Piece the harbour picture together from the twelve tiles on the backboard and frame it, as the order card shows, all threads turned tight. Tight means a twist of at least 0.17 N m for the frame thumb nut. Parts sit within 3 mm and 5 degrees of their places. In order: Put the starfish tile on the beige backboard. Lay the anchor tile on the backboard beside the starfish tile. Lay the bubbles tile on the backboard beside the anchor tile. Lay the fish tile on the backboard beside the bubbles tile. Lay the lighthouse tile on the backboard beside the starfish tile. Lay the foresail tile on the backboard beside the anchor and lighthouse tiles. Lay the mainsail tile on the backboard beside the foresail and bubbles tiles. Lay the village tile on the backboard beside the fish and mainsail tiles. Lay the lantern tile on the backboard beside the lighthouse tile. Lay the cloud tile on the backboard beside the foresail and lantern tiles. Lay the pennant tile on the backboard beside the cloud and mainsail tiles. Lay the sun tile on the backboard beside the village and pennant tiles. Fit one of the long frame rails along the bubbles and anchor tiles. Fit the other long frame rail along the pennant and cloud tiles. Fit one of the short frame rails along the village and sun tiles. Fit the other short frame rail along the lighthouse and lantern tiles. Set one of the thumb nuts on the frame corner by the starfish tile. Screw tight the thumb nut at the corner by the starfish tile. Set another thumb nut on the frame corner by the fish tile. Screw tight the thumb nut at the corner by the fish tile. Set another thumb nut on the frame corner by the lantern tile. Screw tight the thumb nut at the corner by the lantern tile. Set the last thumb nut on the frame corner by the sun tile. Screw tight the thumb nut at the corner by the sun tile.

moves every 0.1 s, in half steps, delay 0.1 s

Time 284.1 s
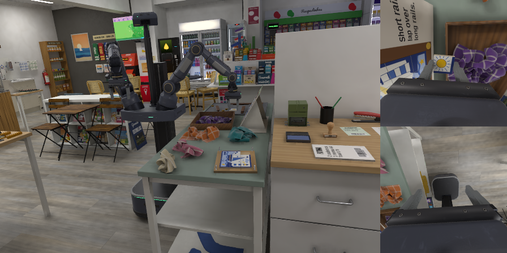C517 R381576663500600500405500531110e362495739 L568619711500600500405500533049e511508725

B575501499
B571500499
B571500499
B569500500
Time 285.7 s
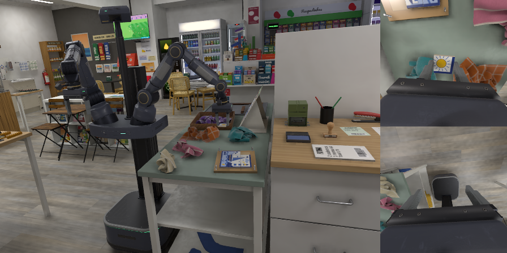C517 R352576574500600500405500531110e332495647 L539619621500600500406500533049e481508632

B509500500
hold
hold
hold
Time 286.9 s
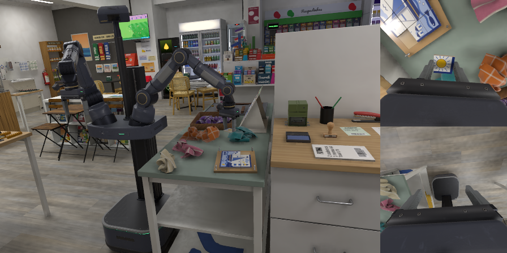C517 R352576572500600500405500531110e332495645 L549623604500600500437500577049e488516626

L556544417500586500500
L551548424499582497500
L545546434498572499500
L535538449498556499500
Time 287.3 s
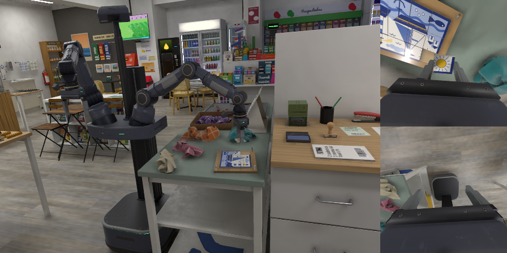C517 R352576572500600500405500531110e332495645 L560632587500600501493499600049e499534620

L522526467498536499500
L511512483498518499500
hold
hold
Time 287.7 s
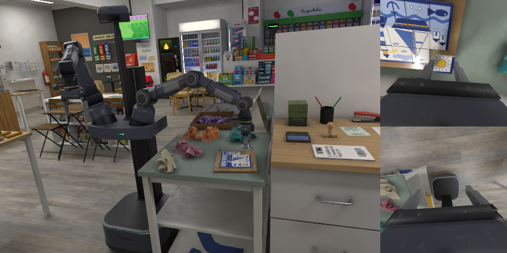C517 R352576572500600500405500531110e332495645 L565638580500600500516500599049e503547616

hold
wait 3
L499500502
L499504502
L498510503
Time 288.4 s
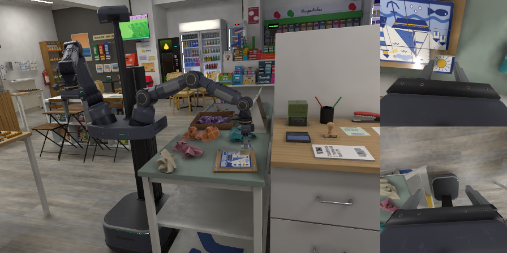C517 R352576572500600500405500531110e332495645 L565638580500600500516500599049e503547616

L498518503
L498524503
L499526502
L497520501
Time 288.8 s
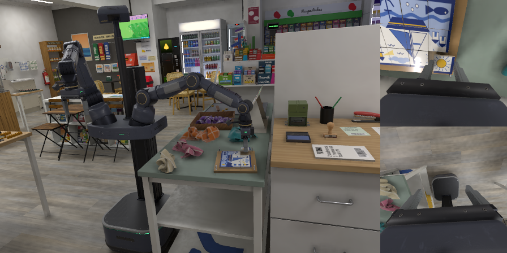C517 R352576572500600500405500531110e332495645 L565642580500600500516500599049e503549616

L496514502
L495506504
L495500504
L496498502
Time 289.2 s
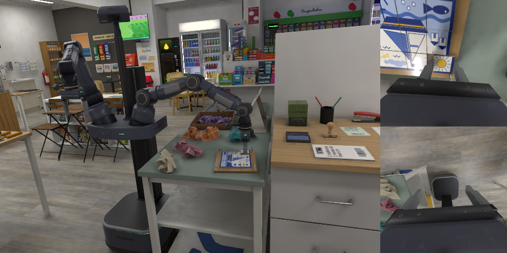C517 R352576572500600500405500531110e332495645 L564646580500600500516500599049e504551616

hold
L499500502
hold
hold
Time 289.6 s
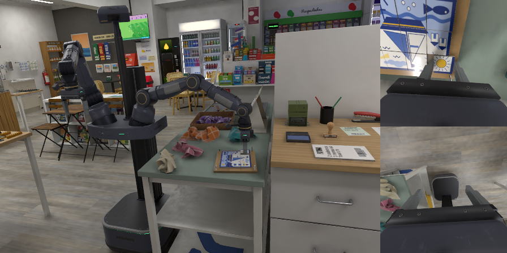C517 R352576572500600500405500531110e332495645 L564646580500600500516500599049e504551616

hold
L498498503500500500510
L498498503500500500508
hold
L499496502
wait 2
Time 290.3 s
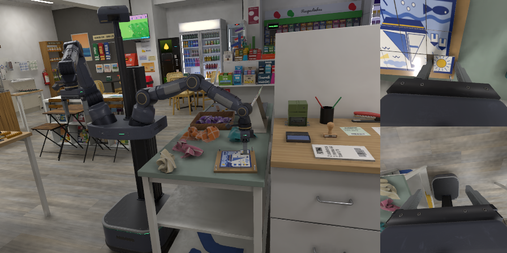C517 R352576572500600500405500531110e332495645 L564646580500600500516500599057e504551616

hold
L499496502496500499500
L499494502490500500500
L501492503482500502500
L501492503479500503500
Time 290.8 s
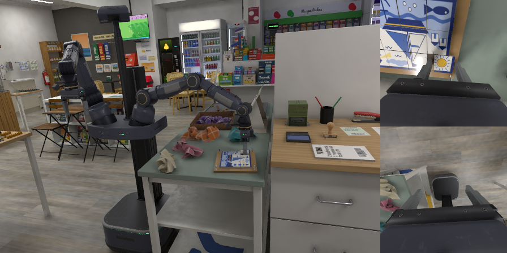C517 R352576572500600500405500531110e332495645 L564645580499600493516507598057e504549619

L501492503483500503500
L498492499489502502500
L496496495
L496498492
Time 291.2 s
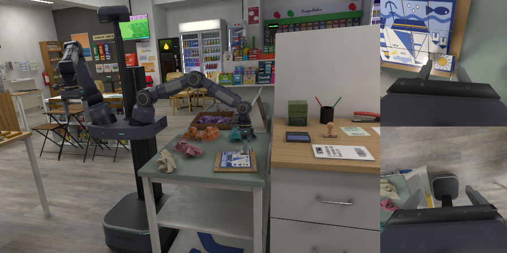C517 R352576572500600500405500531110e332495645 L564644579498599484517516597057e505548622

L496498488
L497498486
L497498486
L497498491
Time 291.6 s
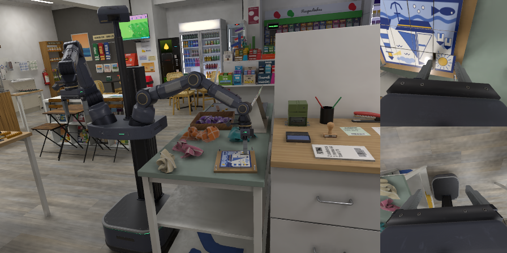C517 R352576572500600500405500531110e332495645 L564644576498599485517516597057e505549621

L496498495
hold
hold
hold
L499494502502500501500
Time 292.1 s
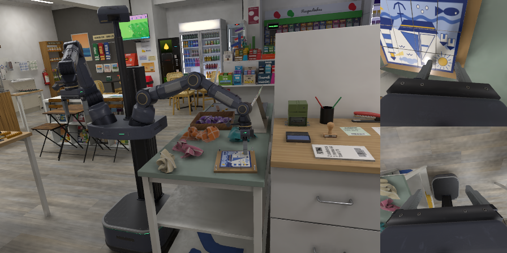C517 R352576572500600500405500531110e332495645 L563644575498599485517516597057e505550620

L499490504506500499500
L499482504511500498500
L498472506517498497500
L497470508518494498500
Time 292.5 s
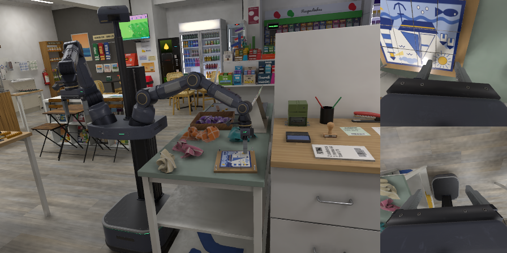C517 R352576572500600500405500531110e332495645 L564641576499600492516508598057e504549617

L494470508516488498500
L486474510510470500500
L479474510504452498500
L471474511501434498500
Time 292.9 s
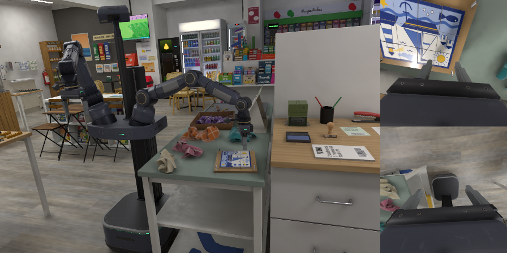C517 R352576572500600500405500531110e332495645 L562636577500600500501500600057e501546615

L468470512500422500500
L465470513500418500500
L465472513500416500500
L463472511499414502500
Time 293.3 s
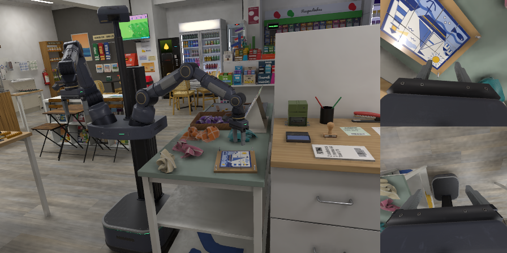C517 R352576572500600500405500531110e332495645 L554630579501600500441500581057e495532614

L465474513499416502500
L464474514500414500500
L464474514500418500500
L464474514500416500500
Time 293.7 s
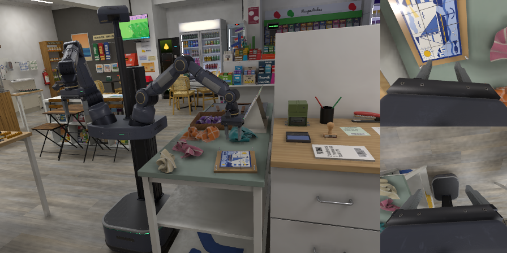C517 R352576572500600500405500531110e332495645 L548626581501600500408501539057e490526614

L467476514500414500500
L468480512500416500500
L465480513499420502500
L469482510499430502500
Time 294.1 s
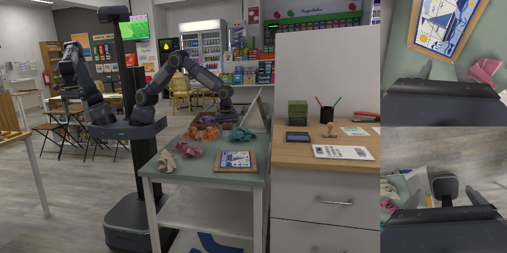C517 R352576572500600500405500531110e332495645 L540621584501600500404500472057e482517613

L476486510500442500500
L486492507502464501500
L492494504500482500500
L496496502500494500500
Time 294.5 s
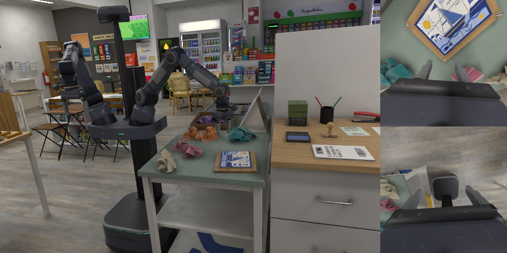C517 R352576572500600500405500531110e332495645 L537619585500600500416500445057e479514613

L498498503
hold
hold
hold
B497500500
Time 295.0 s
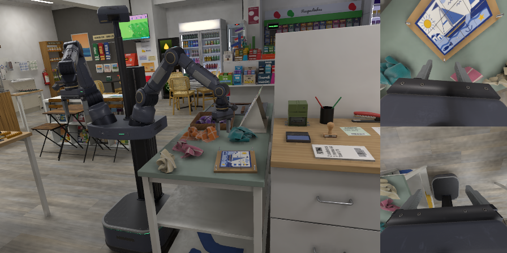C517 R352576572500600500405500531110e332495645 L537619585500600500417500445057e479514613

B491499500
B483499500
B475498500
B468498500
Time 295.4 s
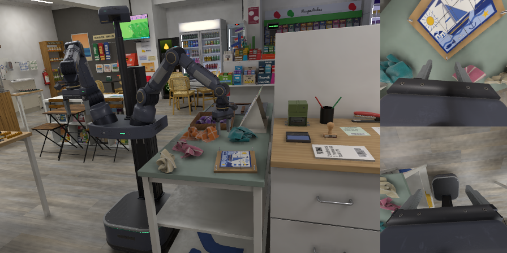C517 R353576578500600500405500531110e333495652 L538619591500600500417500445057e481514619

B462497500
B456497500
B450497501
B445496501
